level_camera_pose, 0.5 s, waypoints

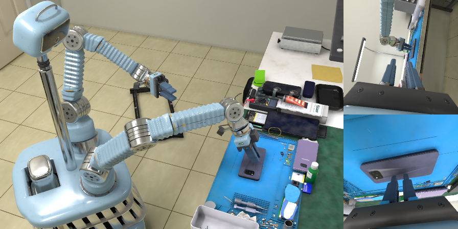R 279 1004 992, 44 88 -16, 34 0 94, 16. L -22 920 1277, 64 -1 -77, 0 100 -1, 26. Camera 1040, -2 63 78, 100 3 0
R570751498544588484534500594016 L495730569564499423500600499026

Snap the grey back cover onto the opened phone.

R570752499544588484534500594016
